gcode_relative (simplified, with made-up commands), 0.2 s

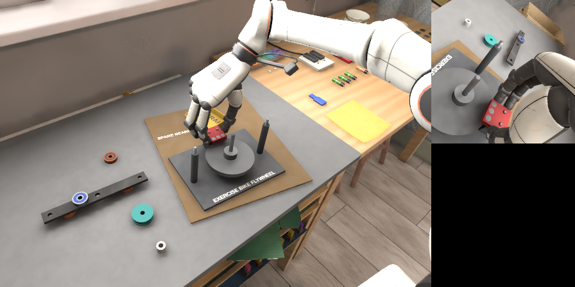R 638 145 76, 0 0 -100, -6 100 0, 40, tips 22 35 177, 34 96 178, 9 96 178, -15 61 80, -31 59 72. Base. Camera 125 488 641, 59 -40 -70, -50 -86 7

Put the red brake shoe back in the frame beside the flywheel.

G91 G1 X0.0 Y0.1 Z1.6 A0.0 B0.0 C0.0 S25.3
M100 (thumb) -1.4 -6.9 1.9
M100 (index) 0.0 3.8 0.8
M100 (middle) 0.3 3.8 1.8
